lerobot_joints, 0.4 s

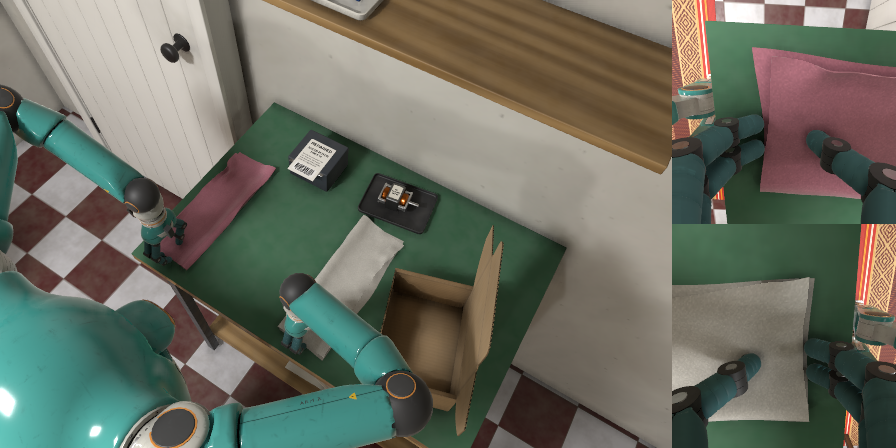R joints 87 68 -89 125 79 -70 -103, 370 -195 837, 1 0 -100, -100 -2 -1, 36, tips 0 -28 146, 12 24 146, -12 26 147. L joints 104 68 -111 128 -99 57 83, 354 203 837, 0 0 -100, 100 4 0, 34, tips 0 27 145, 12 -24 146, -12 -24 146. Torso joints 464. Base. Camera 71 -486 2007, 42 29 -86, 58 -82 0
{"right_j1.pos": 86.8, "right_j2.pos": 67.7, "right_j3.pos": -88.7, "right_j4.pos": 124.7, "right_j5.pos": 78.6, "right_j6.pos": -70.2, "right_j7.pos": -103.4, "right_grip.pos": 29, "right_thumb_x.pos": 0.0, "right_thumb_y.pos": -27.8, "right_thumb_z.pos": 145.8, "right_index_x.pos": 11.5, "right_index_y.pos": 24.5, "right_index_z.pos": 146.4, "right_middle_x.pos": -11.5, "right_middle_y.pos": 26.0, "right_middle_z.pos": 146.6, "left_j1.pos": 104.0, "left_j2.pos": 67.7, "left_j3.pos": -111.0, "left_j4.pos": 127.5, "left_j5.pos": -99.0, "left_j6.pos": 57.2, "left_j7.pos": 83.4, "left_grip.pos": 27, "left_thumb_x.pos": 0.0, "left_thumb_y.pos": 27.2, "left_thumb_z.pos": 144.9, "left_index_x.pos": 11.5, "left_index_y.pos": -24.3, "left_index_z.pos": 146.1, "left_middle_x.pos": -11.5, "left_middle_y.pos": -23.7, "left_middle_z.pos": 146.3, "t1.pos": 463.9, "forward.pos": 0.0, "left.pos": 0.0, "turn_left.pos": 0.0}

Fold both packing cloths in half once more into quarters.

{"right_j1.pos": 86.7, "right_j2.pos": 67.6, "right_j3.pos": -88.7, "right_j4.pos": 124.6, "right_j5.pos": 78.6, "right_j6.pos": -70.2, "right_j7.pos": -103.4, "right_grip.pos": 14, "right_thumb_x.pos": 0.0, "right_thumb_y.pos": -27.5, "right_thumb_z.pos": 145.8, "right_index_x.pos": 11.5, "right_index_y.pos": 16.8, "right_index_z.pos": 146.4, "right_middle_x.pos": -11.5, "right_middle_y.pos": 19.7, "right_middle_z.pos": 146.8, "left_j1.pos": 103.9, "left_j2.pos": 67.8, "left_j3.pos": -111.0, "left_j4.pos": 127.1, "left_j5.pos": -98.2, "left_j6.pos": 57.2, "left_j7.pos": 82.5, "left_grip.pos": 24, "left_thumb_x.pos": 0.0, "left_thumb_y.pos": 28.6, "left_thumb_z.pos": 145.0, "left_index_x.pos": 11.5, "left_index_y.pos": -17.8, "left_index_z.pos": 147.1, "left_middle_x.pos": -11.5, "left_middle_y.pos": -17.3, "left_middle_z.pos": 147.3, "t1.pos": 463.3, "forward.pos": 0.0, "left.pos": 0.0, "turn_left.pos": 0.0}
